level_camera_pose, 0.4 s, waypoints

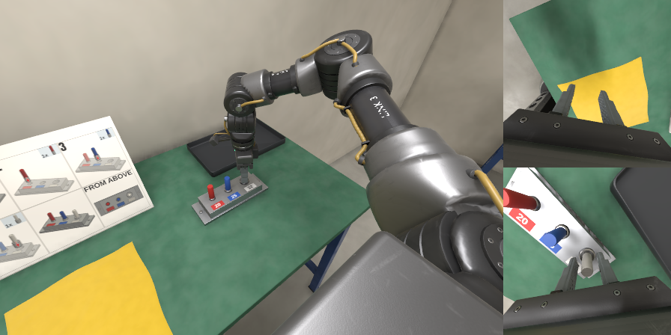R -26 518 540, 0 100 0, -13 0 99, 35. L -454 441 17, -2 100 0, -10 0 99, 44. Base. Camera 586, 0 67 74, 100 0 0
R494630385500600500487500599035 L386610254498600500490500599044 B500500500

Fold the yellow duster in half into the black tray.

R494625385500600500487500599035 L386610255498600500488500599036
